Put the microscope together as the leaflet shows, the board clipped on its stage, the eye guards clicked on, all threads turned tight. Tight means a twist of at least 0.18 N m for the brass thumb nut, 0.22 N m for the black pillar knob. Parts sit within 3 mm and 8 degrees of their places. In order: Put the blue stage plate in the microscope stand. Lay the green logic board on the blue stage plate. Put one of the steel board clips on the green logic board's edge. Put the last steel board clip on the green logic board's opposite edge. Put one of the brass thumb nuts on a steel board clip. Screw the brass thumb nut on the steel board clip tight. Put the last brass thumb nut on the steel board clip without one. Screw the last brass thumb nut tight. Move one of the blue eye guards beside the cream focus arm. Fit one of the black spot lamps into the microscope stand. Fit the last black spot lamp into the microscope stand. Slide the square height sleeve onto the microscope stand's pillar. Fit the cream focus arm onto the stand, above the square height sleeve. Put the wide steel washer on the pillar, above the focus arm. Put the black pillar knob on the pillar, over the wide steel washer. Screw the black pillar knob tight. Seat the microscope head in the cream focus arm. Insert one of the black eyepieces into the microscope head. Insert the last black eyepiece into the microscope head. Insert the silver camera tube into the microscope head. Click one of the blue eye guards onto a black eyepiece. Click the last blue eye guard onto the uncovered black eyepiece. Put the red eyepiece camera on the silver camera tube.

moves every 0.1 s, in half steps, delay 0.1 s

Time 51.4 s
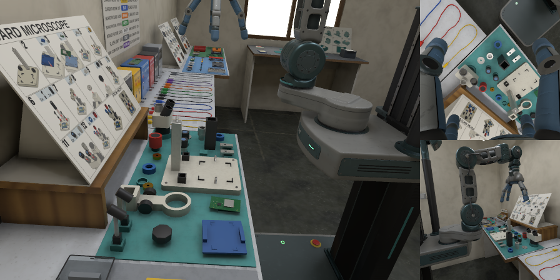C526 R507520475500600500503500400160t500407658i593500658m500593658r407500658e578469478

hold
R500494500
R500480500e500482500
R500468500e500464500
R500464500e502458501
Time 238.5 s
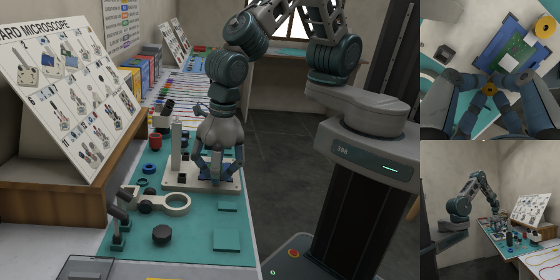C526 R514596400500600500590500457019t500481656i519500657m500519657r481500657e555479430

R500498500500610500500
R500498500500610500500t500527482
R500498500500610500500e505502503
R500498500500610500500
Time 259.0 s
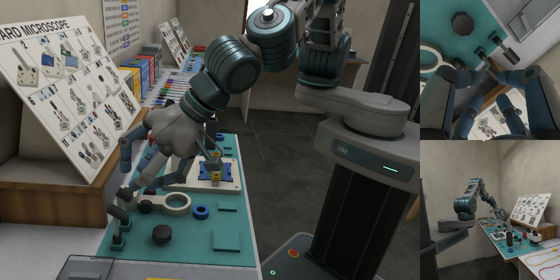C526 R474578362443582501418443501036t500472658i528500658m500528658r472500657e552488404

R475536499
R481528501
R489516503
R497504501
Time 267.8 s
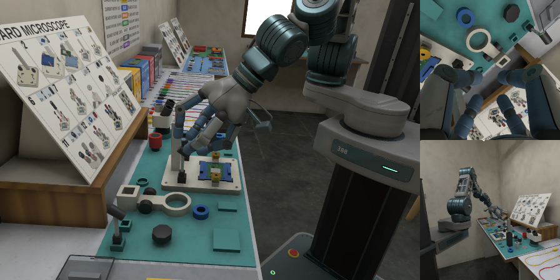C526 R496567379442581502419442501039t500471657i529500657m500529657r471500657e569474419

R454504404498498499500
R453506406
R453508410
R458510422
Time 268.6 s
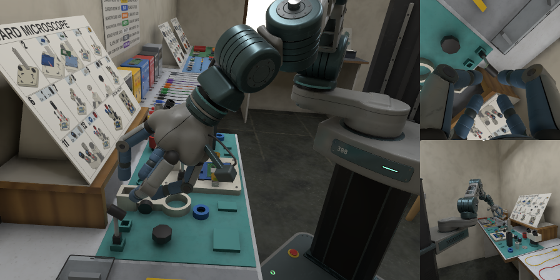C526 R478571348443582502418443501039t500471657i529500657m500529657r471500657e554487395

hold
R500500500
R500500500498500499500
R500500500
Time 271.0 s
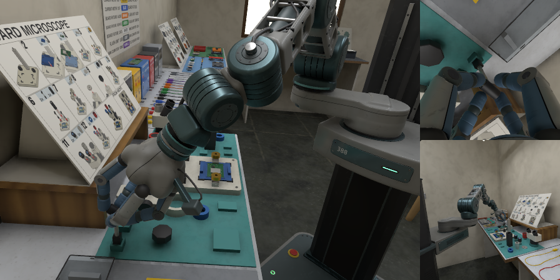C526 R469585348442582501418442502028t500476657i521500657m500522658r481500657e547496392

Ri496500500m500501499r505500500
Ri496500500r505500500
Ri498500500r501500500
Rt500503499i495500497m500494498r505500497
Rt500507497i489500494m500489495r511500494
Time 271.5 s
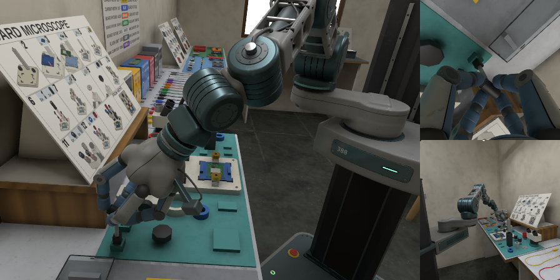C526 R469585348442582501418442502030t500475657i519500658m500523657r484500658e547496392

Rt500510496i485500492m500485493r515500491
R500498500
R500490500t500508497
R500478500r514500493
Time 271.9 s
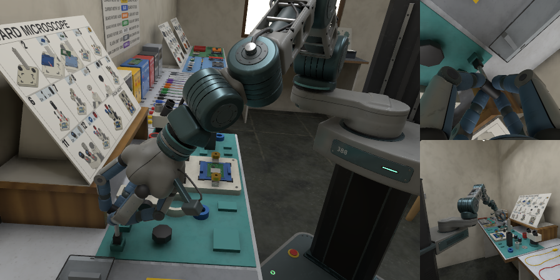C526 R469585348442582501418442502025t500477656i517500657m500521656r485500657e547495392

R502468504
R510462511
R528458528
R549458547
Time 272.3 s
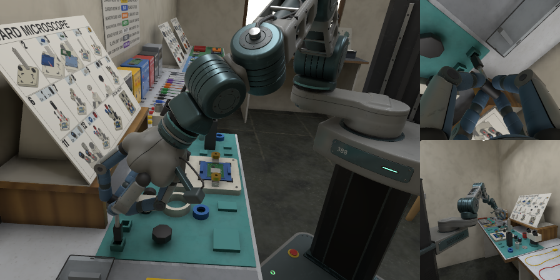C526 R470578350442582501418442501025t500477656i517500657m500521656r485500657e550490396

R563460562e551454563
R569466568e555458565
R570472571
R571476572
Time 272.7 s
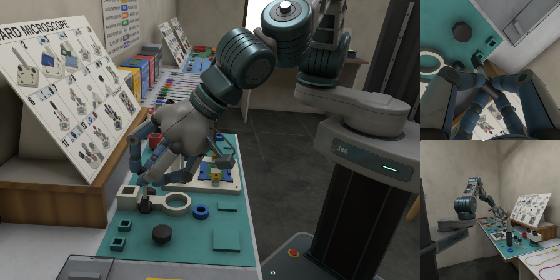C526 R484570363442581501419442502025t500477656i517500657m500521656r485500657e561480410

R569476575
R565474580
R554474585
R545472589
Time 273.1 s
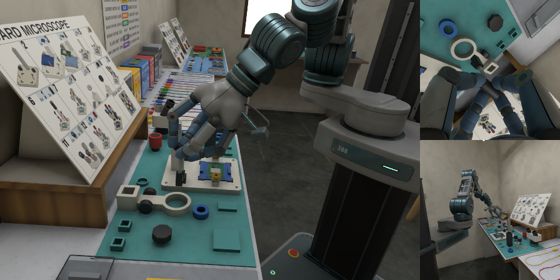C526 R498565379442581500419442501025t500477656i517500657m500521656r485500657e573470425

R531470594
R517470598
R499470597
R485470598
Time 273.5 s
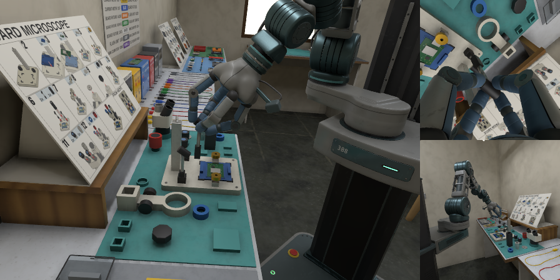C526 R503557402442581500419442501025t500477656i517500657m500521656r485500657e582464441

R473476598e530494555
R467490596
R470520587
R475548571
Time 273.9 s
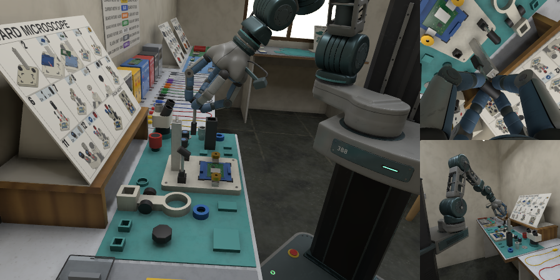C526 R498555420442582501418442502025t500477656i517500657m500521656r485500657e586463450

R483562545
R491562523
R498552508
R501538503
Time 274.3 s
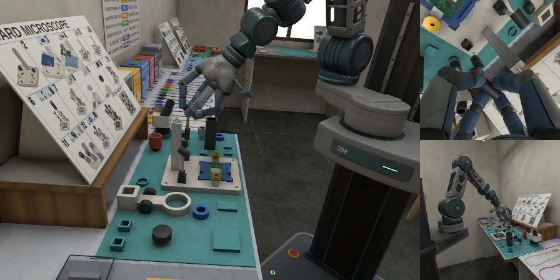C526 R495569428442582501418442501025t500477656i517500657m500521656r485500657e579466449

R502518501
hold
hold
R500506500
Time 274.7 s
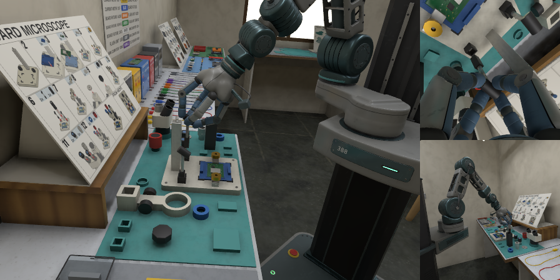C526 R495571428442582501418442502025t500477656i517500657m500521656r485500657e578467448

R498512499500498500500
R498514499498498499500
R500514500
R501514503
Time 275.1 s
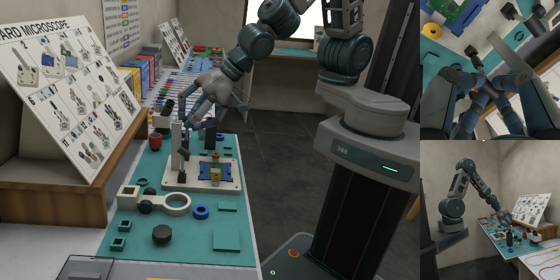C526 R495574428443582500418443501025t500477656i517500657m500521656r485500657e576468448

R501514503498498499500
R500510500
R500508500
R500508500
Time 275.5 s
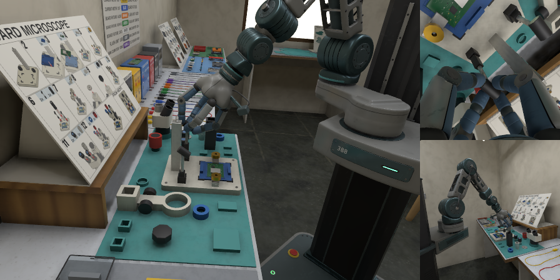C526 R494576429443582499418443501025t500477656i517500657m500521656r485500657e575468447

R500508500
hold
hold
hold
R500508500
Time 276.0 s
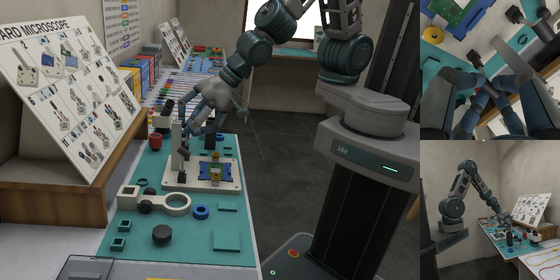C526 R494577429443582499418443501025t500477656i517500657m500521656r485500657e574469447

R500518500
R500520500
R500516500
hold
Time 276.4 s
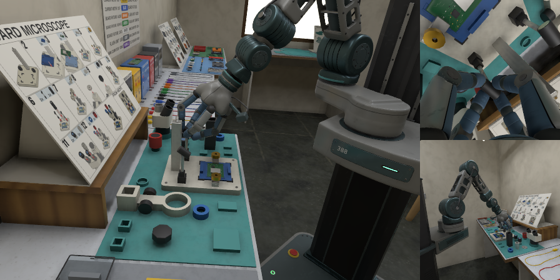C526 R494581429443582499418443501025t500477656i517500657m500521656r485500657e572470446

hold
hold
Rt500506497i490500495m500490496r510500495
Rt500502499i497500498m500497498r503500498
Rt500499500i501500500m500501500r499500500
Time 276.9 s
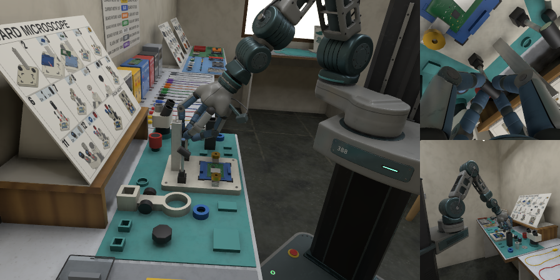C526 R494581429443582499418443501025t500477656i517500657m500521656r485500657e572470446

Rt500497500i503500500m500503500r497500500
Rt500495500i505500500m500505500r495500500
Rt500489500i514500500m500511500r482500500
Rt500493501i512500500m500508501r485500500
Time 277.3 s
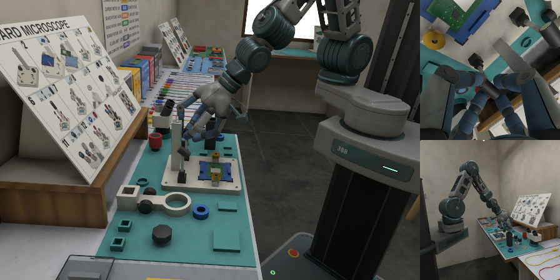C526 R494581429443582499418443501042t500468657i527500657m500529657r474500657e572470446

Rt500497501
hold
hold
R503498499
R513484501
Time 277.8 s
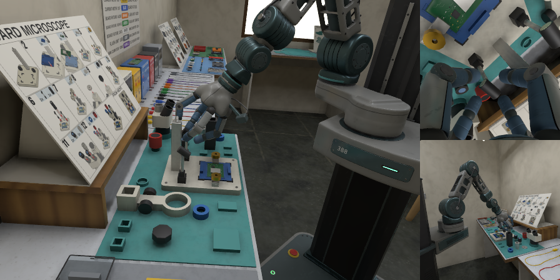C526 R494581429443582499418443501046t500467658i532500657m500532657r467500657e572470446

R525468501
R532452500
R535450504
R532458521502500489500
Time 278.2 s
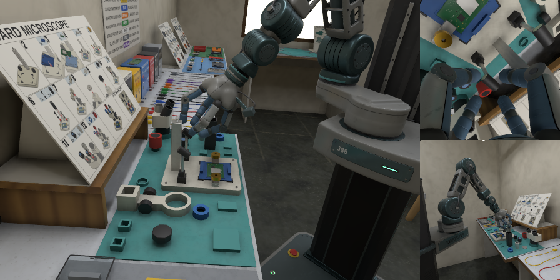C526 R501572429443582498418443501046t500467658i532500657m500532657r467500657e582465450

R528472539501500478500
R519486551502498469500
R513496556502498464500
R511502557502498462500
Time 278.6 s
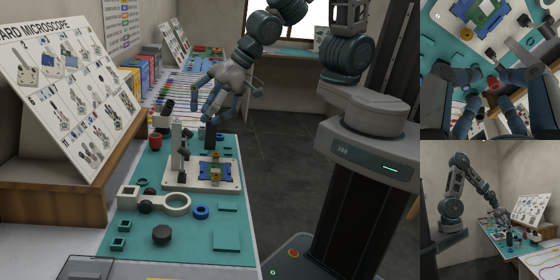C526 R506569437457590499410457500046t500467658i532500657m500532657r467500657e585463456

R509504556502498462500
R509504556501496463500
R509506556501498463500e460520516
R509512552501498466500
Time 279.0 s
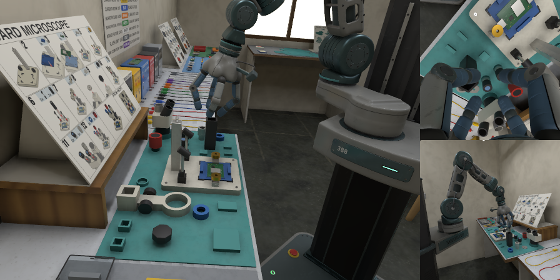C526 R509570449483599499402483497046t500467658i532500657m500532657r467500657e578466459

R507518543502498473500
R501524526502500485500
R501528510501500494500
R502518504
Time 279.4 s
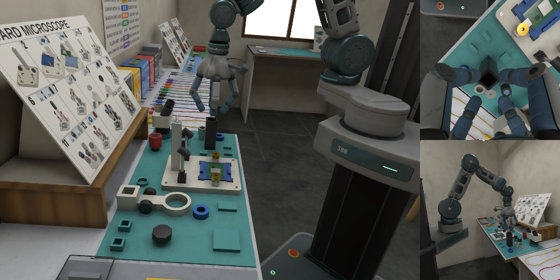C526 R511575457500600500400500496046t500467658i532500657m500532657r467500657e571469461

hold
hold
R500500500
R500504500
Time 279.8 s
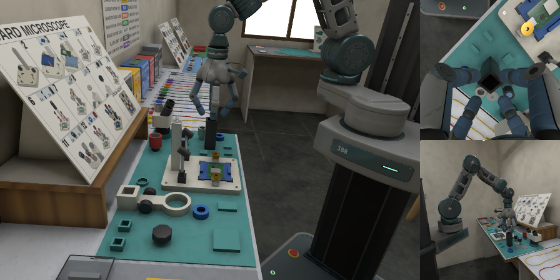C526 R511575457499600500400500496046t500467658i532500657m500532657r467500657e570469461

R500516500
R500530500
R498536499
R500532500
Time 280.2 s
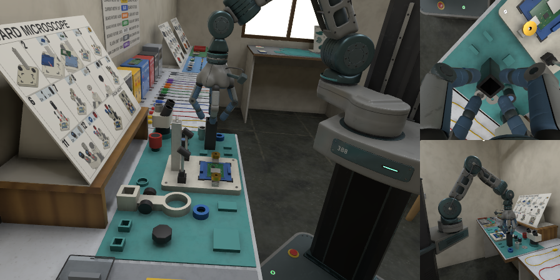C526 R511582457500600500400500496046t500467658i532500657m500532657r467500657e568471460

R501518498
hold
hold
hold
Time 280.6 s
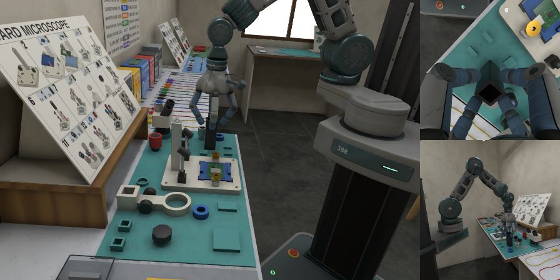C526 R511583457499600500400499496046t500467658i532500657m500532657r467500657e566472460

Rt500505500i496500500m500495500r504500500
hold
Rt500505500m500495500r504500500
Rt500505500i496500500m500495500r504500500
Rt500505500m500495500r504500500
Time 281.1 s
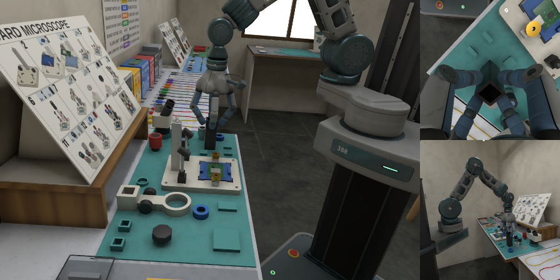C526 R511583457499600500400499496035t500473658i529500657m500527657r471500657e566472460

Rt500505500i496500501m500498500r504500501
Rt500500499i496500501m500500499r504500501
Rt500499499i496500500m500500499r499500500
Rt500505498i496500498m500493497r505500497
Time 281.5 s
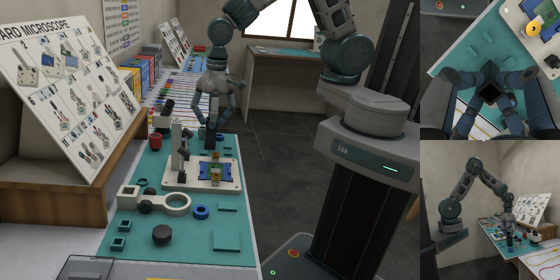C526 R511583457499600500400499496033t500475658i525500658m500527658r474500659e566472460

Rt500510497i490500495m500486495r512500494
R500498500t500511496i488500494m500484494r515500494
R500488500i488500494
R498474499
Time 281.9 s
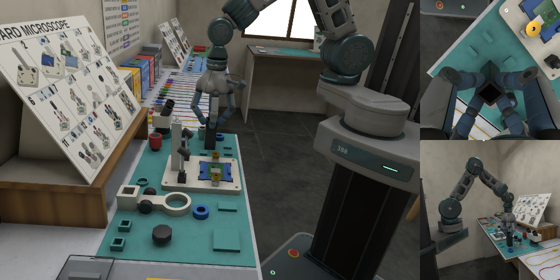C526 R511582457500600500400500496030t500476657i524500657m500525657r475500657e567471460

R494456490
R488442477
R478430459500502500500t500511496i487500494m500484493r515500494
R470424448t500512495i485500493m500482492r517500492
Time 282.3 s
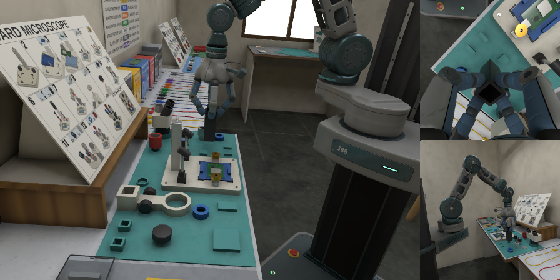C526 R507568451499600500400499497030t500477657i524500657m500525657r475500657e570468459

R466422439501502498500t500513494i483500492m500480491r519500491
R466424436501502498500
R465428433500502500500
R463428432500504500500
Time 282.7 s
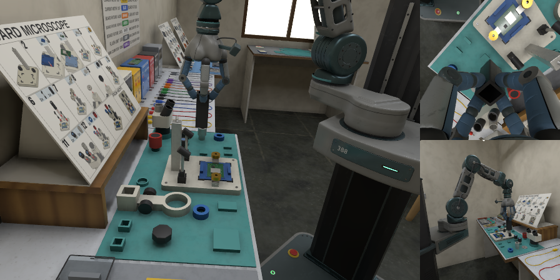C526 R501554439499600500400499499029t500477657i524500657m500525657r475500657e568466453

R463428432
R463430432500502500500e469508470
R463436429500502500500
R463448429
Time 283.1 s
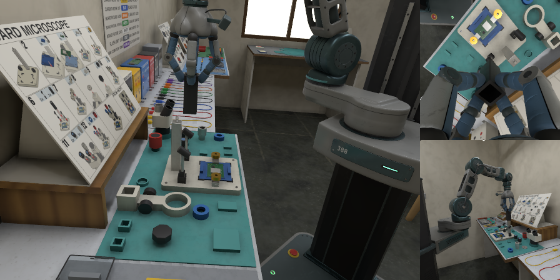C526 R493539424500600500400499501029t500477657i524500657m500525657r475500657e562467446

R466484439500502500500
R475520455
R487534479
R495532493
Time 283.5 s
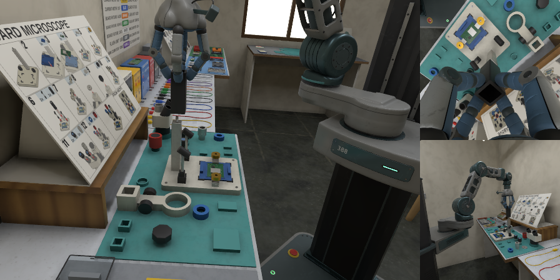C526 R488540415500600501400500502029t500477657i524500657m500525657r475500657e555470440

R501518498
hold
R500500500
Rt500513494i484501493m501480490r518501492
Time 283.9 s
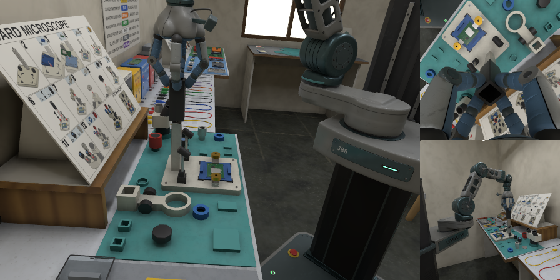C526 R487543414500600500400500502029t500477657i524500657m500525657r475500657e555470440

hold
R500502500
R500506500502500501500
R500508500
R501508498
R500508500
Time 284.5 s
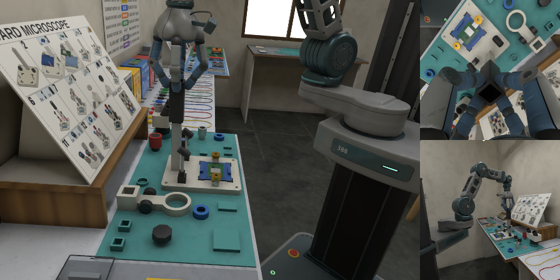C526 R487544414499600501400499502029t500477657i524500657m500525657r475500657e555470440

R500506500
hold
hold
R500500500i484501493m501479490r518501492
hold
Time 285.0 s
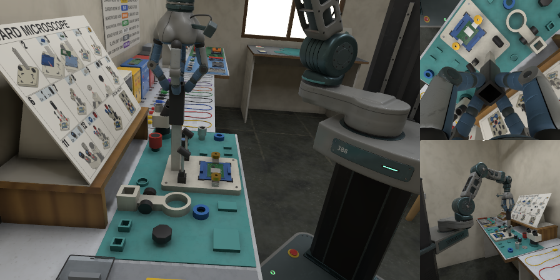C526 R487545414499600501400499502029t500477657i524500657m500525657r475500657e554470440

R500506500e502512501
R500526500
R500546500
R500558500t500514494i485501493m501479490r517501492
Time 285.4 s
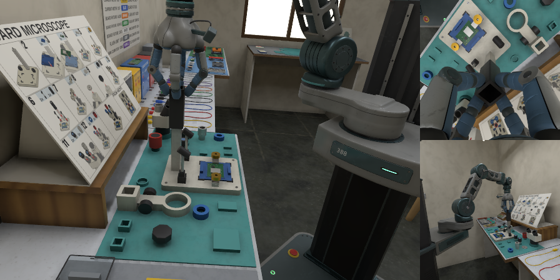C526 R487551414499600501400499502029t500477657i524500657m500525657r475500657e554472440

R500562500
R500564500
R500564500i485501493m501479490r517501492
R500564500i485501493m501479490r517501492
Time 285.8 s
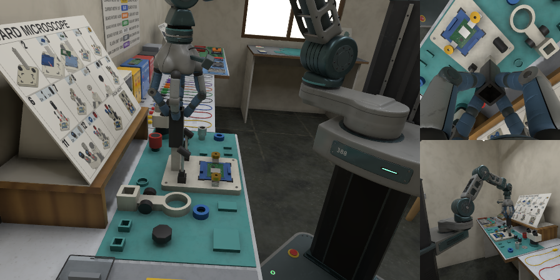C526 R487564414499600501400499502029t500477657i524500657m500525657r475500657e551475439

R500562500i485501493m501479490r517501492
R500556500i485501493m501479490r517501492
R500548500i485501493m501479490r517501492
R500534500i485501493m502479490r517501492
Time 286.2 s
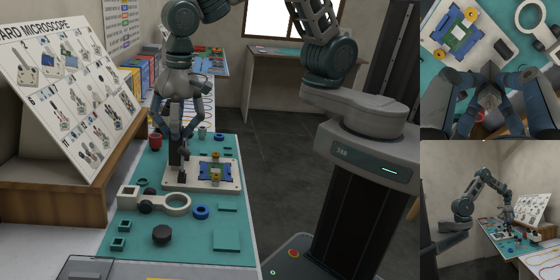C526 R487577414499600501400499502029t500477657i524500657m500525657r475500657e547478437

R500522500i485501493m502479490r517501492
R500510500i485501493m502479489r517501492
Ri485501493m502479489r517501492
Ri485501494m502479490r517501493
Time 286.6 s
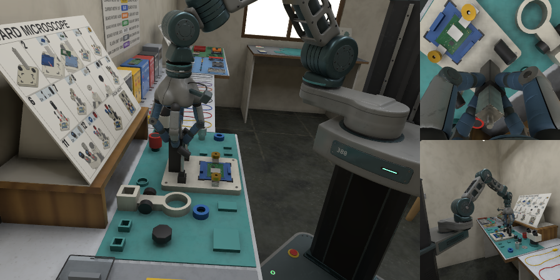C526 R487579414499600501400499502031t500476658i525500657m500526658r474500658e546479437

Ri485502493m502479490r517502492
Rt500511495i489501495m501484493r513501494
Rt500504499i496500499m500494498r504500499
Rt500499500i501500500m500501500r499500500
Rt500497500i503500500m500503500r497500500
Rt500495500i505500500m500505500r495500500
Rt500492500i507500500m500507500r493500500
R500500500t500494500i505500500m500504500r496500500
Rt500497500
